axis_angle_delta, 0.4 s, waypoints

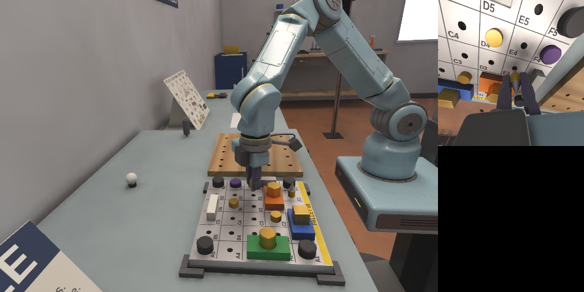R 483 288 46, 0 -1 -100, 51 -86 1, 14. Base. Camera 489 820 359, 13 -92 -38, -99 -12 -5

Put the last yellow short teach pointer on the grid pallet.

position: -0.1 0.0 -1.3; gripper: 0.0
base: 0.0 0.0 0.0
